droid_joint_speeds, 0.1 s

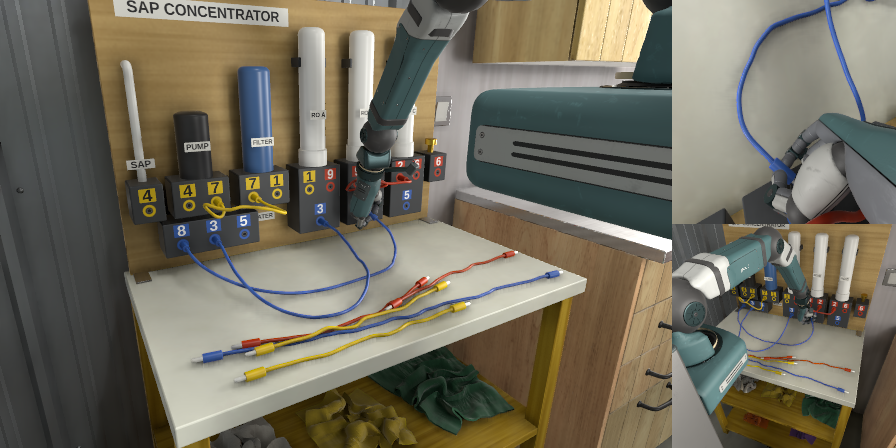R joints 8 77 65 15 -121, 730 -133 71, 52 -59 -61, -5 70 -72, 0, tips 20 36 106, 18 58 108, 7 45 62. Torso joints 877. Camera -136 478 404, 82 -48 -32, -51 -86 1

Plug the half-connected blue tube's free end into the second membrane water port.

[0.03, -0.33, 0.82, -0.48, 0.05, 1.00, 0.000, 0.000, 0.000, 0.000, 0.000, 0.000, 0.000, 0.000, 0.000, 0.000]
